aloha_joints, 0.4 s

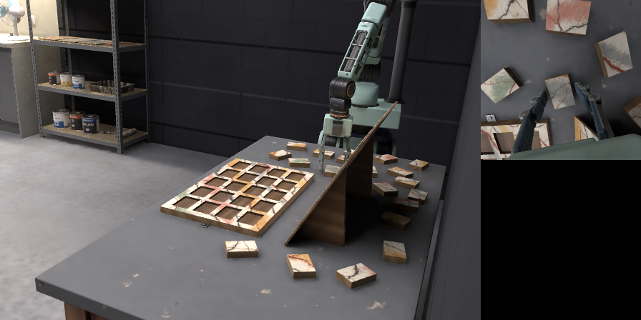R joints -12 37 -22 115 24 32 -30, 465 -50 31, 0 -1 -100, -5 100 -1, 68. Torso joints 368. Base. Camera 2089 94 599, -90 -27 -33, -30 95 4
[-0.210, 0.648, -0.386, 2.013, 0.427, 0.559, -0.524, 0.49, 0.368, 0.000, 0.000, 0.000]

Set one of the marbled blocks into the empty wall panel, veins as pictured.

[-0.197, 0.646, -0.377, 2.013, 0.433, 0.559, -0.536, 0.33, 0.368, 0.000, 0.000, 0.000]
